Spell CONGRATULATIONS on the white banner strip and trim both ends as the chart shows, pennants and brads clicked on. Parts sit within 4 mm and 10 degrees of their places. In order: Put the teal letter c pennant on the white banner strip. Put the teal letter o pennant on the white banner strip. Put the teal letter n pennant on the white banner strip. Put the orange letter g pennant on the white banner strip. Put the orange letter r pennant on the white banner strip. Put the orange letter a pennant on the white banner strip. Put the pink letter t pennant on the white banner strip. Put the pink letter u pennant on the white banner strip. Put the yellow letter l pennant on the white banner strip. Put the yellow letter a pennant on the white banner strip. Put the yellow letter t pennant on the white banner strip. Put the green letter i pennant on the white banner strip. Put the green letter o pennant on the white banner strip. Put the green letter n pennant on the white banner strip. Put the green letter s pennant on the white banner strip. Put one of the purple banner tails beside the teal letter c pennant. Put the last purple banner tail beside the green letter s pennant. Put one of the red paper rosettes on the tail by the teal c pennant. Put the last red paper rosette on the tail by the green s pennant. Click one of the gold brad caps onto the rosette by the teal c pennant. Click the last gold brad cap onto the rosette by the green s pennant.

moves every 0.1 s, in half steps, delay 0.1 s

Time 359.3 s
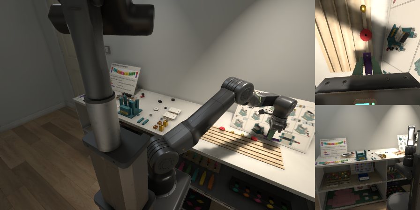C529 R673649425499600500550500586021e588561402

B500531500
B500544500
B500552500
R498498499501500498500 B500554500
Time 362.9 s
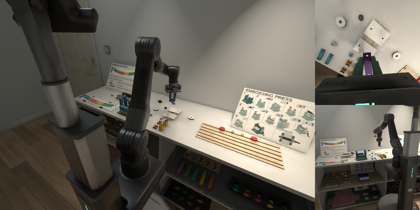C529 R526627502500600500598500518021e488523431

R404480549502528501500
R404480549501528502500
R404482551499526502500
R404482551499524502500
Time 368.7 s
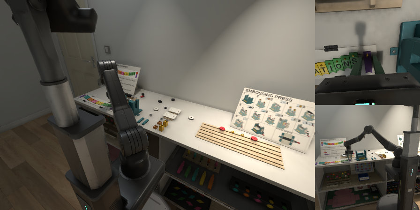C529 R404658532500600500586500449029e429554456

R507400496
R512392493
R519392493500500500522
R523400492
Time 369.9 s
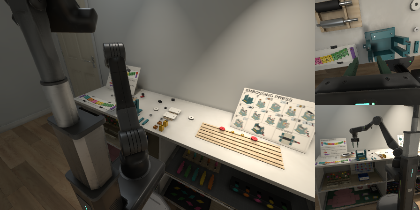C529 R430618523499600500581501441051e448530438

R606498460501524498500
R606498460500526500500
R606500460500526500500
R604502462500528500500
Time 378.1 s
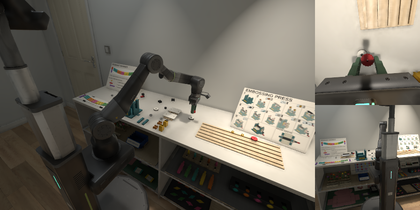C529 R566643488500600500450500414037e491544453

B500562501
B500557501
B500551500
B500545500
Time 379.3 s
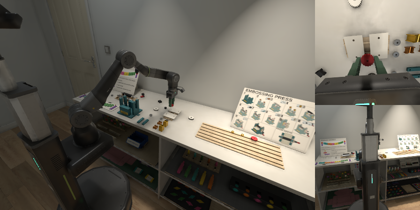C529 R529642509500600500450500414037e452544476

R480494507
R457492513
R432486523
R413484532
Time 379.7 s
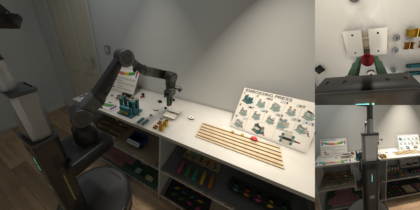C529 R523641511500600500450500414037e449542476

R399482537
R395482538
R394482540
R395484542
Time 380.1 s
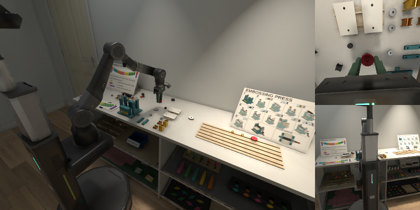C529 R501638520500600500450500414037e435533477

R395486542
R395488542
R397490545
R398492547
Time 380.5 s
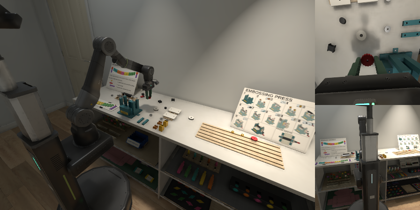C529 R479635530500600500450500414037e422527478

R398494549
R400498550
R401498552
R401500552
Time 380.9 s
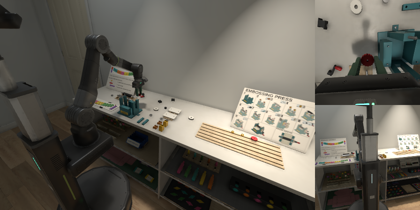C529 R457635541500600499450500414037e411524480

R400502550
R398502547
R397504545
R397506543
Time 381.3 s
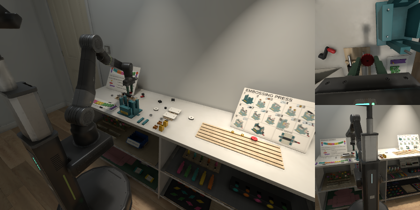C529 R435635552500600499450500414037e401524483

R396506538
R395508536
R394510534
R394512532
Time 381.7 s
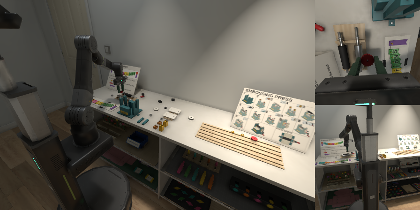C529 R412637561501600499450500414037e391525487

R394512532
R395512530
R393512527
R393512527
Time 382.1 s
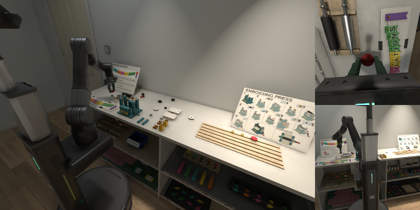C529 R388640568501600499450500414037e381528492

R393512527
R393512527
R395512528
R395512528
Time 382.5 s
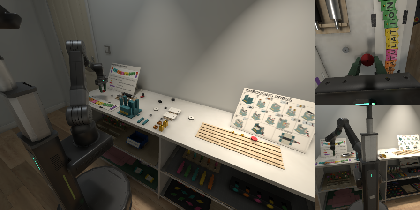C529 R364643575501600499450500414037e370533496

R393514527
R393514527
R395514528
R395514528
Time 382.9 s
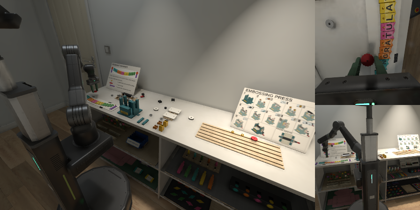C529 R341647581501600499450500414037e358541501

R397514528
R406512525
R427508518
R451504512
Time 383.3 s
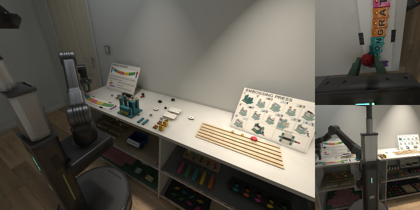C529 R319650587501600499450500414037e346552506

R476502506
hold
hold
hold
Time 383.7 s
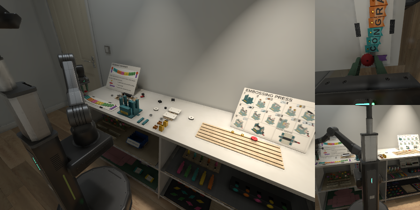C529 R314651589500600500450500414037e342556508

R501498498500502500500
hold
R489502503
R479508509
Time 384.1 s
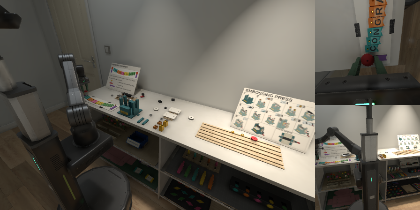C529 R314651589500600500449500414037e342556508

R477518508502500501500
R484522506
R491520502
R498516499
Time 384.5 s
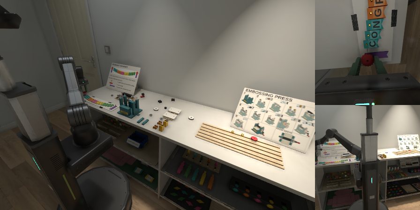C529 R310655591500600500449500414037e339560510

R501516498
R501518496
R501518498
R501512498
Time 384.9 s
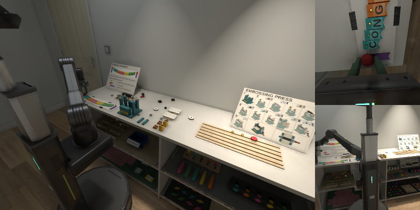C529 R310659591500600500449500414037e338562510

R501504498
hold
hold
hold
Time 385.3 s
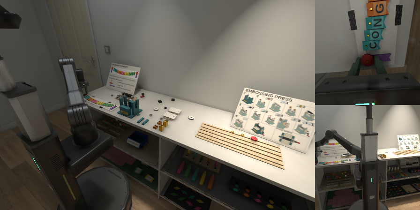C529 R310660591500600500449500414037e338563511

hold
R503498497
hold
hold
R502498499500500500512
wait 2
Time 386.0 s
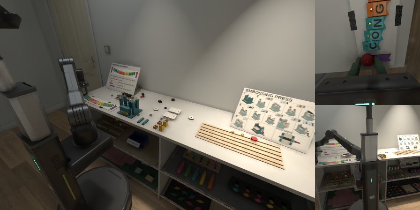C529 R310660591500600500449500414037e338563511

hold
hold
hold
R501494496
R505480495
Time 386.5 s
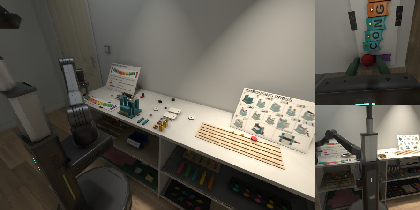C529 R310661591500600500449500414049e338563511

R512462493
R538448483
R564444472
R584448465
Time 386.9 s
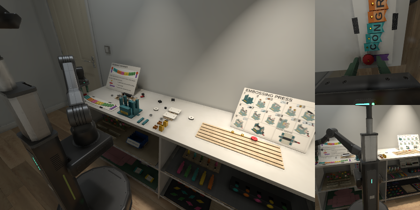C529 R314654589500600500449500414049e341557508

R591456460500500500503
R596464459
R598468460
R598470458
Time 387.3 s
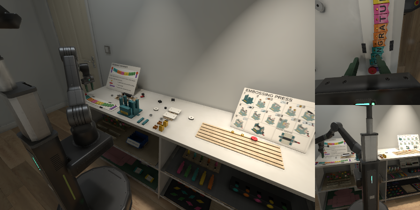C529 R333644581499600501449500414050e353542501

R599470456
R598472458
R600472459
R600472459
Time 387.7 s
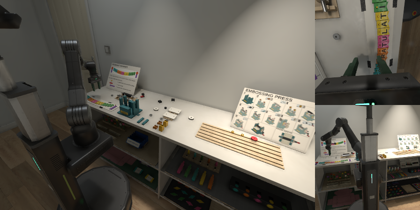C529 R355638573499600501449500414052e365532493

R598470458
R598470458
R598470458
R598472458
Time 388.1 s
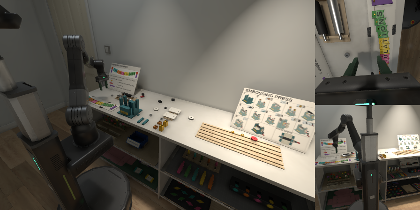C529 R376632564499600501449500414052e376524485

R598472458
R600472459
R600472459
R598474458499498498500
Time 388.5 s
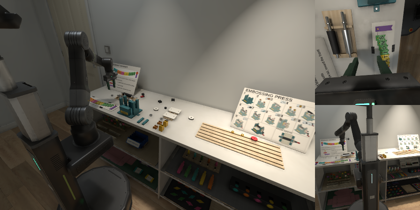C529 R398626555499600501449500414052e385520476

R598476458
R600480459
R601482457
R601484457
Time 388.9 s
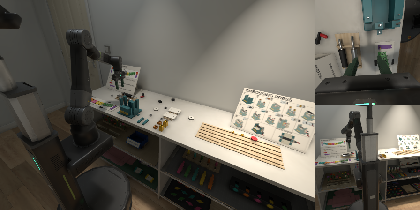C529 R420621546500600500450500414052e392517470

R601488457
R602492459
R602496459
R600498459
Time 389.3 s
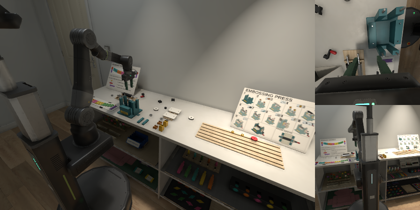C529 R442619537500600500450500414052e399517467

R601500457
R601504457
R600508459
R600512459
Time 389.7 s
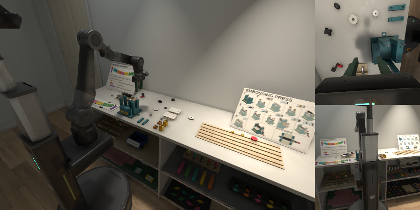C529 R465619528500600500450500414052e409518467

R600514459500498500500
R598518458
R598520458
R596522458
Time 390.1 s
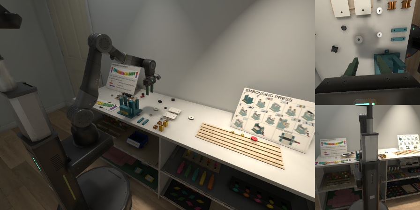C529 R487623519499600500450500413052e421523469

R596524458
R596524459
R598526460
R596526459
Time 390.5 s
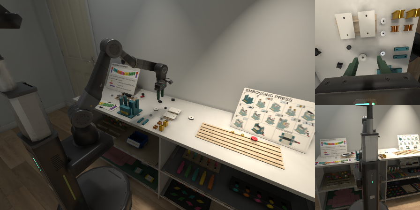C529 R509628510499600500450500413052e435530471

R596526459
R596524459
R596526459
R596526459
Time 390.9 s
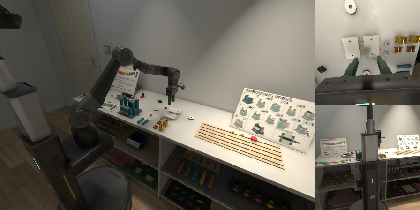C529 R530634502499600500450500413052e451540471

R593524461
R591522462
R584522465
R566518472
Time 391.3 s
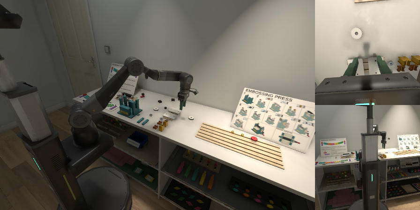C529 R552640493499600500451500413052e466556469

R543512480
R519504491
hold
R498496499
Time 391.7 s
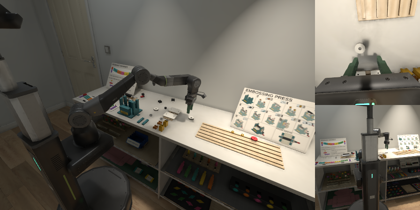C529 R562643489499600500450500413052e474567468

hold
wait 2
R496498501
hold
R496496501
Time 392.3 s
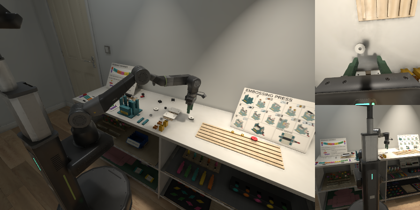C529 R562643489499600500450500413052e474566468

hold
hold
hold
B500498500
B500492500
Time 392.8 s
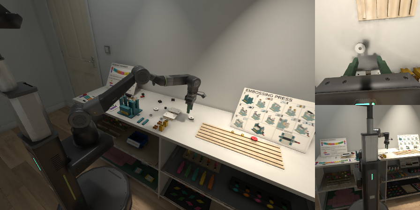C529 R562643489499600500450500413052e473566468

B500482500
B500472499
B500464499
B500457499
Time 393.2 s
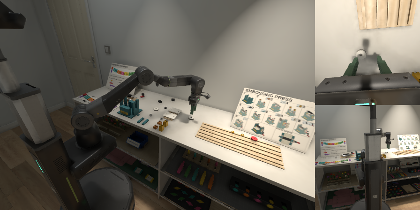C529 R570643484499600500450500413052e480566465

B500450499
B500443499
B499438499
B499435499
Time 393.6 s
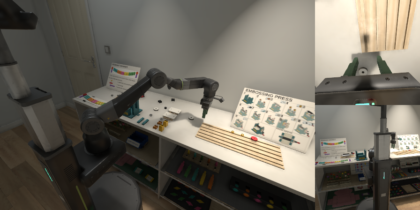C529 R590643472499600500450500413052e499566454

B500432498
B500431498
B500431499
B500433499
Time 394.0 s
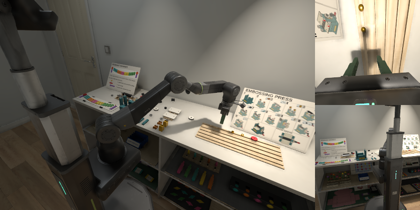C529 R616643456499600500450500414052e524566438

B500436499
B499440499
B499445499
B500451498
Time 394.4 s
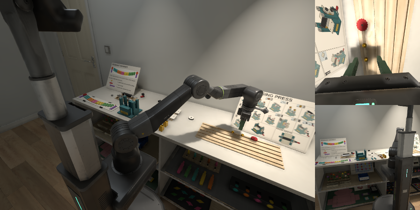C529 R640643441499600500449500414052e548566424

B500458499
B500466499
B500475500
B500484500
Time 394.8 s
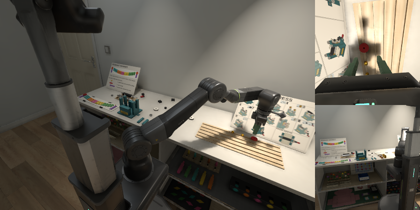C529 R655643432499600500449500414052e565566413

B500493500
hold
hold
hold
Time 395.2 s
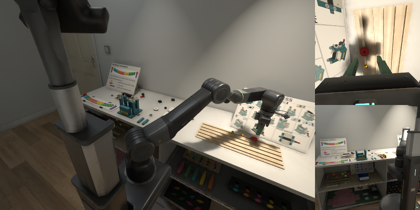C529 R657643431499600500449500414052e568566411

hold
R501514502
R502532507
R506554510
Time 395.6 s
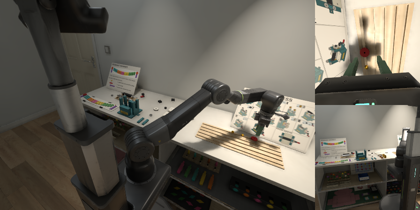C529 R658645431499600500449500414052e569567412

R506566510
R504556507501498498500
R499538502
R496516499
